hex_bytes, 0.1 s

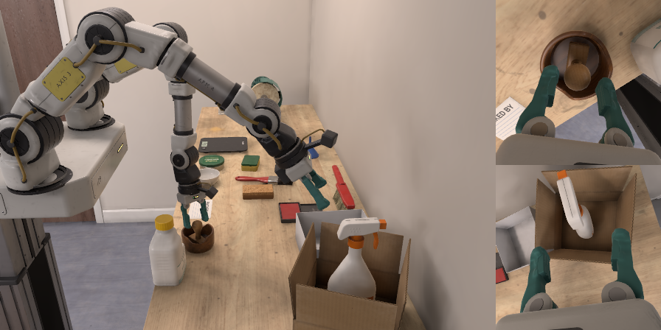R 137 423 789, 59 81 -4, -9 2 -100, 72. L -167 681 1114, 11 98 -14, -79 0 -61, 44. Camera 768, -1 41 91, 100 2 0

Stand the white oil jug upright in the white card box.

80080080080080080000081282B71A7EC839835564
